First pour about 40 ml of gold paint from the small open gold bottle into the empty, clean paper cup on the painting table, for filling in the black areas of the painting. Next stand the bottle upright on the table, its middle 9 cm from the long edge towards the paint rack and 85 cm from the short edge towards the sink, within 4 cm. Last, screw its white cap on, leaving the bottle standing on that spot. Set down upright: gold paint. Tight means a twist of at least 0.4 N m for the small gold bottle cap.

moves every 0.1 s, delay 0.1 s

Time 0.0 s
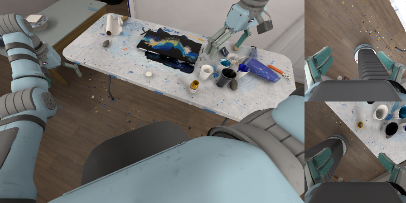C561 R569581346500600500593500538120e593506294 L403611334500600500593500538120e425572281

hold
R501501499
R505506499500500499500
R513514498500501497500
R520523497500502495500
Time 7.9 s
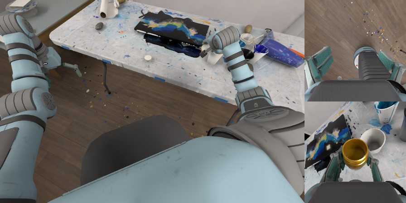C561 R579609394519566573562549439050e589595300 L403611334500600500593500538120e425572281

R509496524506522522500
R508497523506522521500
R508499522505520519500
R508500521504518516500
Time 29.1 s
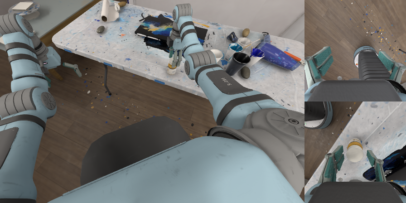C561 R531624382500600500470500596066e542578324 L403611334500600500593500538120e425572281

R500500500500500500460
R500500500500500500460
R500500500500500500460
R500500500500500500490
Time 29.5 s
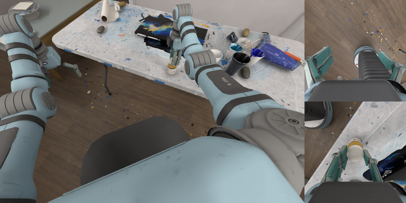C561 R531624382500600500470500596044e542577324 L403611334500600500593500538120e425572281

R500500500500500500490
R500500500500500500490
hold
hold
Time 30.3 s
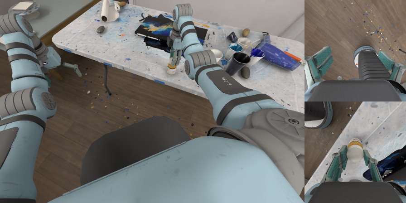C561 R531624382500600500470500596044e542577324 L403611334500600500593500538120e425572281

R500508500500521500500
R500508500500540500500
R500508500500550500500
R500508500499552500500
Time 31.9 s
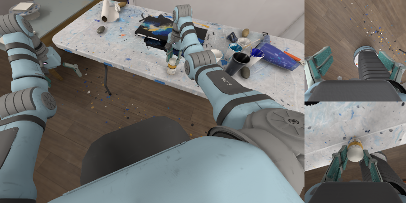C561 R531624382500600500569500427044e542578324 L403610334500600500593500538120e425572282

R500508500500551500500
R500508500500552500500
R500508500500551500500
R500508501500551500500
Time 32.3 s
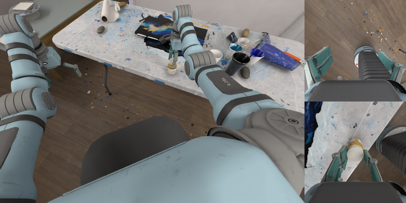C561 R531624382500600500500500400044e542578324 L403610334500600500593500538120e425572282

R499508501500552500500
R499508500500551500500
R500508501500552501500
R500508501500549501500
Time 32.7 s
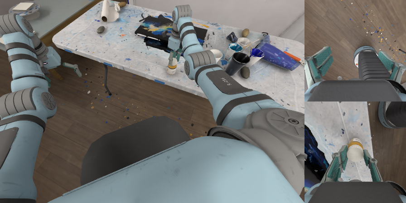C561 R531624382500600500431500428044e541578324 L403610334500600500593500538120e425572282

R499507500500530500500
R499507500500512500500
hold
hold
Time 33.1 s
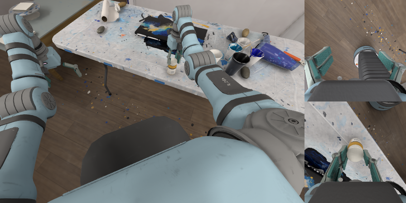C561 R531624382500600500410500457044e542578324 L403610334500600500593500538120e425572282

hold
hold
hold
hold
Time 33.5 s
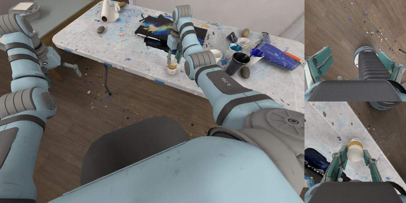C561 R531624382500600500410500457044e542578324 L403610334500600500593500538120e425572282

R498496503510500502500
R497484504521499504500
R493477501522495505500 L503499504504505499465
R483477497518488506500 L508497511512515497500
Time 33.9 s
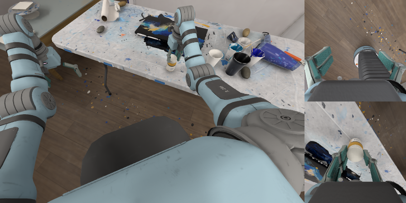C561 R530620382496598520410506456044e545588319 L403611334500600500593500537120e425571281

R470480495513481507500 L511496516518522496500
R458487495507473507500 L512494517519525496500
R451490494503468506500 L513492516520526497500
R448490491503466507500 L515490514521525499500
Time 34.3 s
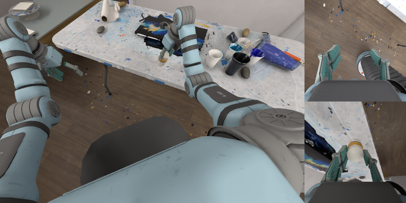C561 R516613381479593531428506431044e544594316 L408608341509597523599490504085e424578279

R447488487504465508500 L517487510521525500500
R448485485505466509500 L518485506521525501500
R449483484506466509500 L519484504522525503500
R450481482508466510500 L520483501522525504500
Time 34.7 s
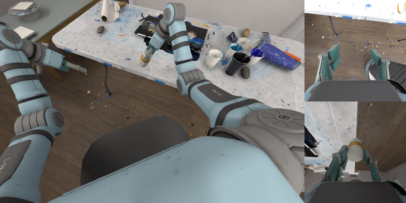C561 R494608375456588520469505405044e536591316 L415603345520586547594497465085e423587274

R451479480509466511500 L522481498521525505500
R453477478510467512500 L523481494521524506500
R455476477511468512500 L524481492522523506500
R455474475512469513500 L525481490521523507500
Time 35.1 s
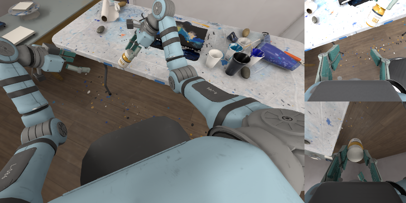C561 R473599366438578504515517403044e529587316 L425595344532571562575521437085e423594268

R458473473512470514500 L524487492518520506500
R460472472513470515500 L522495499513515504500
R468476477511475513500 L520503508509510502500
R483487488505487507500 L518512516
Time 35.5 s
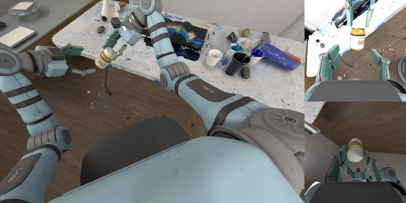C561 R456588355426566487549540422044e521583316 L435590342543559568555543428085e425600264

R496496497501496503500 L516517520501501500500
L515518521
R501499500 L512515517
L506507508
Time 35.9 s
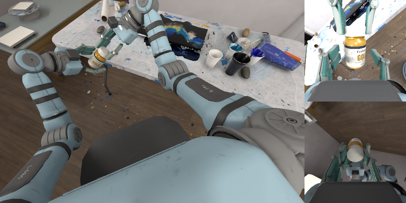C561 R454587353424563483552544427044e519581315 L441597351545558568553545428085e432601267

hold
hold
hold
hold
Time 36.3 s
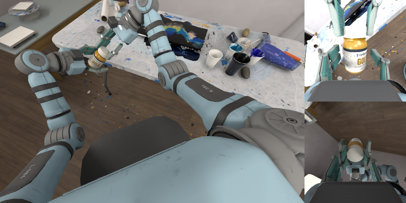C561 R454587353424563483552544427044e519581316 L442598352544558569553545428085e435601267

hold
L500500500500500500460
L500500500500500500460
L500500500500500500460
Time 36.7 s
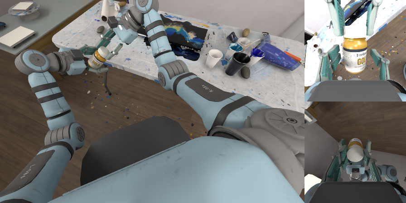C561 R454587353424563483552544427044e519581316 L442598352544558569553545428080e435601267

L500500500500500500460
L500500499500500501460
L500499499500500501490
R500500500499502500500 L500500499500500500490
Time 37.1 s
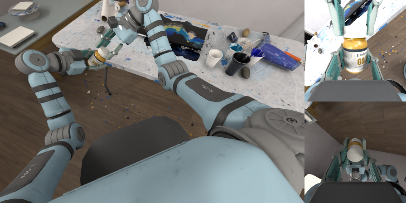C561 R454587353424563483552544427044e519581316 L442599352544558569553545428048e435601267

R500500500492507498500 L500500500500500500490
R500500500484514497500
R500499500480517496500 L500499500501500500500
R500499500480517496500
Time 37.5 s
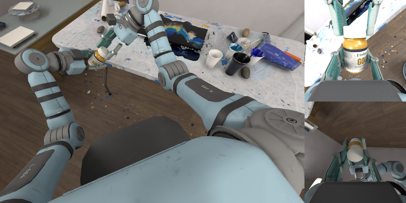C561 R454587353424563483543530415044e519581315 L442599352545558568552544427048e434600268

R500499500479518496500
R500500500480517496500
R500500500486512497500
hold
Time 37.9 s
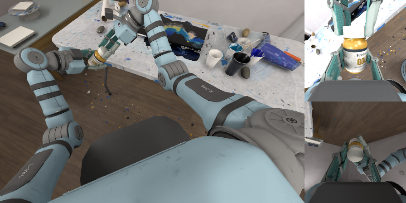C561 R454587353424563484525505403044e519581315 L442599352546559566552543426049e434600268

hold
hold
hold
hold
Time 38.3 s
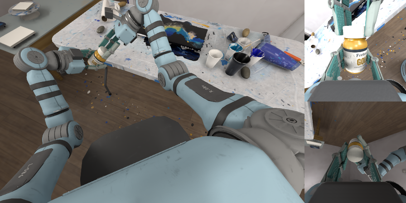C561 R454587353424563484523503403043e519581315 L442599352546559566552542426048e434599268

L500499500503498501540
L500499500503498501540
L500500500503498501540
hold
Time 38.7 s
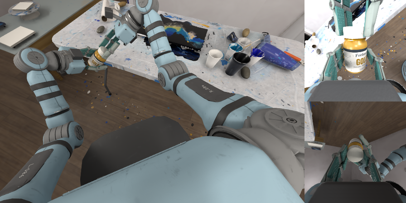C561 R454587353424563484521500402043e519581315 L442598352545559567552544427071e434600268

hold
L500500500501499500500
R507504505501502498500 L498497496
R525517518503508493500 L492489487
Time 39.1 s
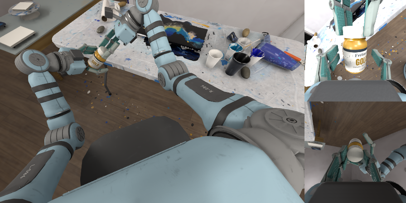C561 R454587353424563484521500402043e519581315 L442598352544558569553545428090e435601267

R541527528504513488500 L486482479
R549530530504515485500 L485479476
R550528528504515485500 L485480476
R553528527505516484500 L484480476
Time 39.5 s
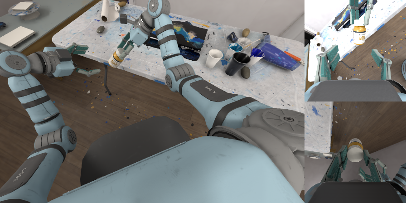C561 R471598365435576501503504400043e526585316 L436591343544557569553546429090e428601265

R554525525505515484500 L487484480
R557522523504516484500 L493490489
R559519520504516484500
R562517518505516483500
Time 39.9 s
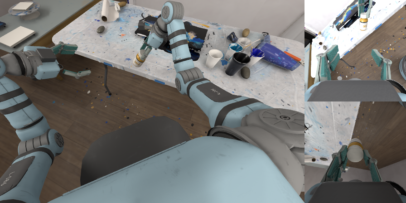C561 R494608375455587519481512403043e535590317 L432585337544557569553545429090e420599261

R562514515504515483500
R562512511503515483500 L500500499
R556511508500513484500
R543512505493510486500
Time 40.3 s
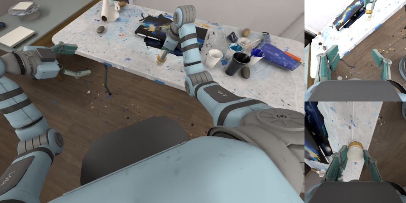C561 R520614381482593531465523409043e544593316 L432585337544558569553545428090e420599261

R530514503486507489500
R515517500481504492500
R505517498481501495500
R501514498487500497500
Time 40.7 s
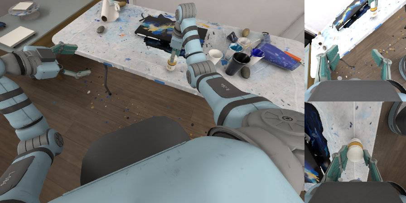C561 R531621382498600509460508409043e545585320 L432585336544558569553545428090e419599261

R500510499494500498500
R500505499498500499500
hold
hold
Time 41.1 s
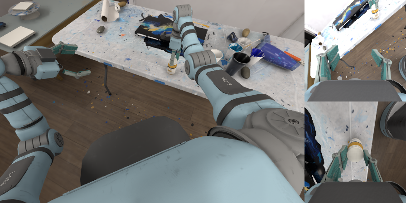C561 R531624382500600500460500408043e542577324 L432585337544558569553545428090e420599262

hold
R499501500500500500528
hold
R500500500
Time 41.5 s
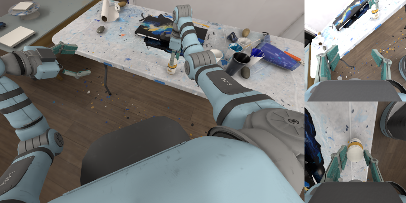C561 R531625382500600500460500408054e542578324 L432585337544558569553545428090e420599261

hold
hold
R500489499502500500500
R500475499505500501500
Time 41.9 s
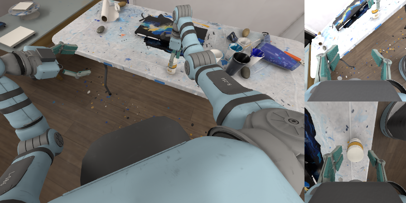C561 R531624382500600501460501408072e542578324 L432586337544558569553545428090e420599261

R500469499511500502500
R500475499514500502500
R501487499509500501500
hold
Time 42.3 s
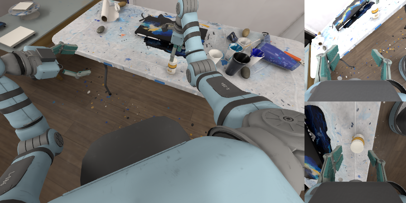C561 R531613382498598518460515410072e544584321 L432585337544558569553545428090e420599262

hold
hold
hold
R500496500e500497500 L500496499e500496500
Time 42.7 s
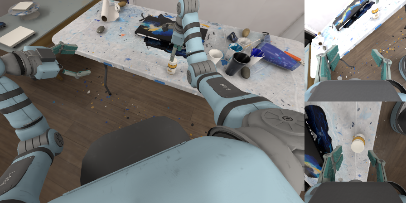C561 R531613382498598518460515410072e545585321 L432586336544558569553545428090e420599261

R500489500e500490500 L500489500e500489500
R500481500e500482500 L500481500e500481501
R500476500e500478500 L500477500e499478501
R500474499e500477501 L500475499e499476502
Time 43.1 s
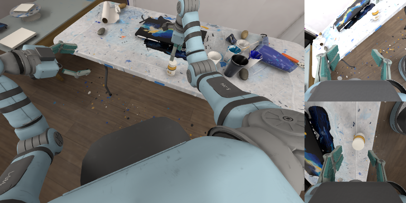C561 R531612382498598518460515410072e545586321 L432585337544558569553545428090e419600262

R500476499e500478500 L500476499e499477501
R500482500e501481499 L500482500e501481499
R500491500e501487498 L500490500e501487497
L500498500
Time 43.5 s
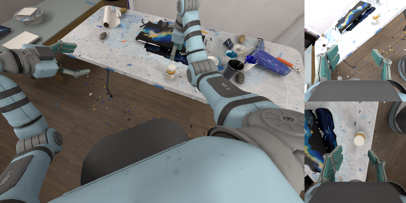C561 R531612382498598518460515410072e545585321 L432584337544558569553545428090e419599262

hold
hold
hold
hold
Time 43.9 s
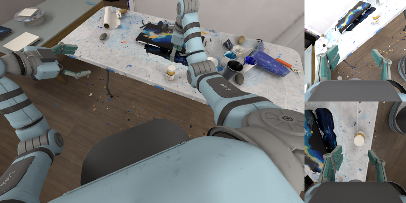C561 R531613382498598518460515410072e545585321 L432586337544558569553545428090e420599261

hold
hold
hold
hold
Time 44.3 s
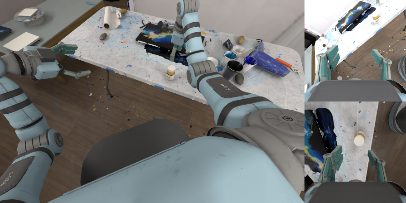C561 R531613382498598518460515410072e545585321 L432586337544558569553545428090e420599261

hold
hold
hold
hold
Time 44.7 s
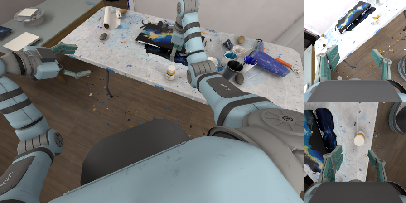C561 R531613382498598518460515410072e545585321 L432586337544558569553545428090e420599261

hold
hold
hold
hold
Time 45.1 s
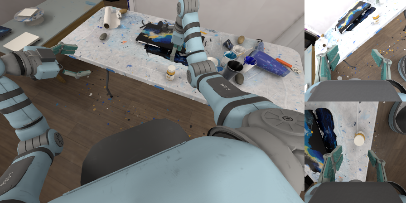C561 R531613382498598518460515410072e545585321 L432586337544558569553545428090e420599261

done
